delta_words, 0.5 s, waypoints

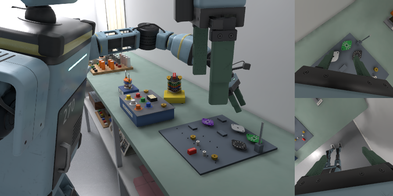R 78 106 326, 0 100 0, -2 0 -100, 110. L 345 408 889, 42 87 -27, -52 -1 -85, 62. Base. Camera 547, -2 37 93, 100 4 0

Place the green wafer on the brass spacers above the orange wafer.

R right 0 tipaway 0 L right 46 down 63 near 48 cw 5 B500500500
